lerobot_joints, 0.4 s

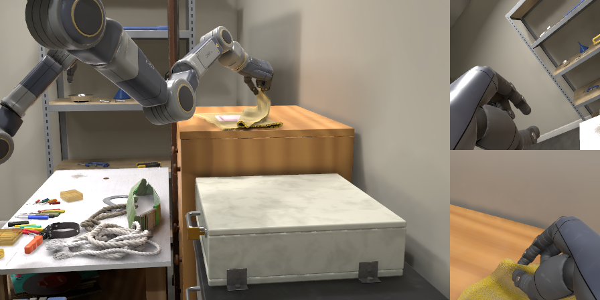R joints -4 61 -14 52 -14 -60 70, 789 -121 1129, 51 30 -81, 71 -67 20, 0, tips 17 39 123, 16 55 124, 7 45 63, -10 44 55, -22 42 51. L joints 31 24 -34 116 128 82 -137, 499 399 1171, 39 59 -71, -39 -59 -71, 7, tips 15 -31 124, 16 -63 125, 7 -43 74, -10 -40 66, -21 -39 59. Torso joints 676. Camera -420 -944 1236, 77 61 -19, 62 -79 0
{"right_j1.pos": -4.5, "right_j2.pos": 61.5, "right_j3.pos": -13.6, "right_j4.pos": 51.9, "right_j5.pos": -14.0, "right_j6.pos": -59.7, "right_j7.pos": 69.8, "right_grip.pos": 0, "right_thumb_x.pos": 16.6, "right_thumb_y.pos": 38.8, "right_thumb_z.pos": 122.7, "right_index_x.pos": 16.2, "right_index_y.pos": 55.4, "right_index_z.pos": 124.0, "right_middle_x.pos": 6.5, "right_middle_y.pos": 44.8, "right_middle_z.pos": 62.6, "right_ring_x.pos": -9.8, "right_ring_y.pos": 43.5, "right_ring_z.pos": 55.5, "right_little_x.pos": -21.9, "right_little_y.pos": 41.6, "right_little_z.pos": 50.7, "left_j1.pos": 30.9, "left_j2.pos": 23.8, "left_j3.pos": -34.3, "left_j4.pos": 115.8, "left_j5.pos": 127.7, "left_j6.pos": 82.3, "left_j7.pos": -136.8, "left_grip.pos": 8, "left_thumb_x.pos": 15.0, "left_thumb_y.pos": -31.0, "left_thumb_z.pos": 124.1, "left_index_x.pos": 15.5, "left_index_y.pos": -63.1, "left_index_z.pos": 125.1, "left_middle_x.pos": 6.6, "left_middle_y.pos": -43.5, "left_middle_z.pos": 74.2, "left_ring_x.pos": -10.0, "left_ring_y.pos": -40.4, "left_ring_z.pos": 66.0, "left_little_x.pos": -21.2, "left_little_y.pos": -38.9, "left_little_z.pos": 59.3, "t1.pos": 676.3}

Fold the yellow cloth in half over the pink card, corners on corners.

{"right_j1.pos": -13.6, "right_j2.pos": 54.7, "right_j3.pos": -21.5, "right_j4.pos": 59.5, "right_j5.pos": -38.1, "right_j6.pos": -66.7, "right_j7.pos": 90.0, "right_grip.pos": 0, "right_thumb_x.pos": 16.8, "right_thumb_y.pos": 55.4, "right_thumb_z.pos": 115.9, "right_index_x.pos": 18.9, "right_index_y.pos": 39.1, "right_index_z.pos": 116.9, "right_middle_x.pos": 6.4, "right_middle_y.pos": 44.6, "right_middle_z.pos": 63.3, "right_ring_x.pos": -9.9, "right_ring_y.pos": 43.7, "right_ring_z.pos": 55.3, "right_little_x.pos": -21.6, "right_little_y.pos": 41.6, "right_little_z.pos": 50.7, "left_j1.pos": 30.9, "left_j2.pos": 23.8, "left_j3.pos": -34.3, "left_j4.pos": 115.8, "left_j5.pos": 127.7, "left_j6.pos": 82.2, "left_j7.pos": -136.7, "left_grip.pos": 8, "left_thumb_x.pos": 15.7, "left_thumb_y.pos": -31.2, "left_thumb_z.pos": 124.1, "left_index_x.pos": 15.4, "left_index_y.pos": -63.2, "left_index_z.pos": 125.1, "left_middle_x.pos": 6.5, "left_middle_y.pos": -43.5, "left_middle_z.pos": 74.3, "left_ring_x.pos": -10.1, "left_ring_y.pos": -40.1, "left_ring_z.pos": 65.4, "left_little_x.pos": -21.6, "left_little_y.pos": -38.6, "left_little_z.pos": 58.5, "t1.pos": 676.3}
